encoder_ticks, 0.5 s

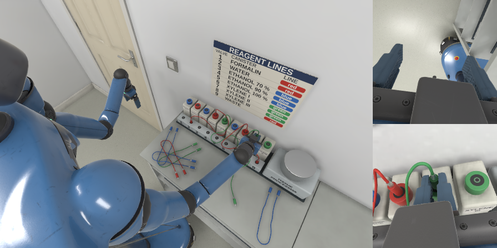R joints 13 15 80 21 -34 -24, 709 -319 180, 89 -1 -45, 0 -100 1, 12. L joints 27 20 91 0 -111 -27, 496 429 162, 0 0 -100, 0 -100 0, 94. Torso joints 787. Base. Camera 109 -391 1065, 41 39 -82, 62 -78 -6
2201,2216,2957,2287,1659,1776,12,2353,2280,3082,2048,782,1743,94,787,0,0,2048

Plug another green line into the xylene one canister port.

2201,2210,2973,2276,1637,1789,0,2352,2280,3085,2048,779,1744,94,785,0,0,2048
